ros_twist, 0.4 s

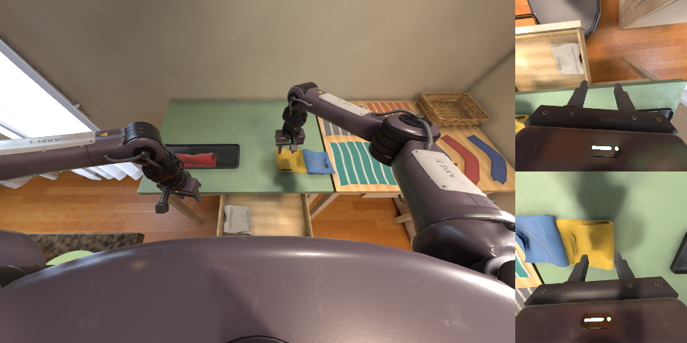R 584 -128 881, 4 -1 -100, -7 100 -1, 48. L 343 238 933, 0 0 -100, 17 99 0, 50. Base. Head 0 60. Camera 121 1 1506, 49 0 -87, 0 -100 0

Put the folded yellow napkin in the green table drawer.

right_twist: {linear: {x: 0.029, y: 0.044, z: -0.089}, angular: {x: 0.00, y: 0.07, z: 0.00}}
right_gripper: {position: 0.048}
left_twist: {linear: {x: 0.002, y: 0.001, z: -0.001}, angular: {x: 0.00, y: 0.00, z: 0.00}}
left_gripper: {position: 0.050}
cmd_vel: {linear: {x: 0.000, y: 0.000}, angular: {z: 0.000}}
head: {pan: 0.00, tilt: 0.00}
